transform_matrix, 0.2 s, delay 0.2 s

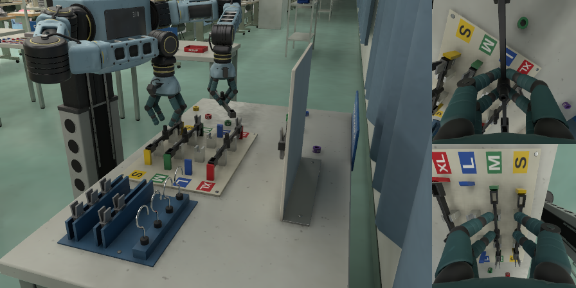R 368 -150 138, -1 0 -100, -98 -17 1, 32, tips 19 -24 131, 19 24 131, -19 23 131, -19 -23 131. L 413 118 132, -1 1 -100, 76 65 0, 2, tips 19 8 130, 19 -10 130, -19 -9 130, -19 9 129. Base. Camera 1000 -1007 523, -44 80 -40, 88 48 0
right matrix: 0.175 -0.985 -0.007 0.368 -0.985 -0.175 0.004 -0.150 -0.006 0.006 -1.000 0.138; gripper: 0.032; thumb: 0.019 -0.024 0.131; index: 0.019 0.024 0.131; middle: -0.019 0.023 0.131; ring: -0.019 -0.023 0.131
left matrix: -0.650 0.760 -0.007 0.413 0.760 0.650 0.008 0.118 0.011 -0.001 -1.000 0.132; gripper: 0.002; thumb: 0.019 0.008 0.130; index: 0.019 -0.010 0.130; middle: -0.019 -0.009 0.130; ring: -0.019 0.009 0.129
base: 0.000 0.000 0.000

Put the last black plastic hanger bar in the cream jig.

right matrix: 0.174 -0.985 -0.009 0.374 -0.985 -0.174 -0.002 -0.253 0.000 0.009 -1.000 0.135; middle: -0.019 0.024 0.131; ring: -0.019 -0.024 0.131
left matrix: -0.441 0.897 -0.002 0.433 0.897 0.441 0.006 0.024 0.006 0.001 -1.000 0.139; gripper: 0.000; thumb: 0.019 -0.007 0.122; index: 0.019 0.014 0.116; middle: -0.019 0.014 0.117; ring: -0.019 -0.013 0.117
